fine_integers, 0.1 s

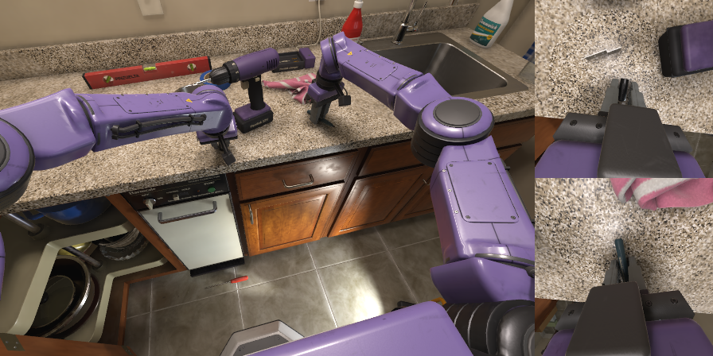R 684 -321 14, 8 2 -100, 32 -95 0, 19. L 640 -7 18, 47 -2 -88, -1 -100 2, 21. Camera 122 -18 506, 59 -14 -80, -24 -97 0
68363,-32082,1425,-30886,-5008,-1353,1925,63983,-735,1834,30329,-87,7487,2147

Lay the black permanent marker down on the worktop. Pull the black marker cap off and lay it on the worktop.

68377,-32084,1401,-30885,-5010,-1352,4478,63980,-805,1798,30326,-87,7480,4500
